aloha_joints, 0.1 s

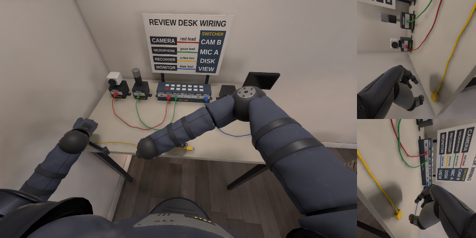R joints 84 -10 -116 100 49 -115 89, 416 12 911, 12 -69 -71, 99 16 1, 19, tips 15 23 124, 15 71 125, 7 43 74, -10 40 66, -22 39 59. L joints -24 42 13 132 -2 -75 1, 392 477 913, 5 70 -72, -100 6 -1, 19, tips 15 -23 124, 15 -71 125, 6 -44 74, -10 -41 65, -21 -39 59. Torso joints 724. Camera 124 9 1429, 61 7 -79, 11 -99 0
[-0.415, 0.727, 0.220, 2.305, -0.032, -1.304, 0.010, 0.20, 0.015, -0.023, 0.124, 0.015, -0.071, 0.125, 0.006, -0.044, 0.074, -0.010, -0.041, 0.065, -0.021, -0.039, 0.059, 1.465, -0.181, -2.017, 1.749, 0.864, -2.013, 1.547, 0.20, 0.015, 0.023, 0.124, 0.015, 0.071, 0.125, 0.007, 0.043, 0.074, -0.010, 0.040, 0.066, -0.022, 0.039, 0.059, 0.724]

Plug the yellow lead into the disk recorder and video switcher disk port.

[-0.423, 0.695, 0.224, 2.308, -0.090, -1.365, 0.040, 0.20, 0.015, -0.023, 0.124, 0.015, -0.071, 0.125, 0.006, -0.044, 0.073, -0.010, -0.041, 0.065, -0.021, -0.039, 0.060, 1.500, -0.226, -2.053, 1.725, 1.005, -2.008, 1.666, 0.20, 0.015, 0.023, 0.124, 0.015, 0.071, 0.125, 0.007, 0.043, 0.074, -0.010, 0.040, 0.066, -0.021, 0.039, 0.059, 0.723]
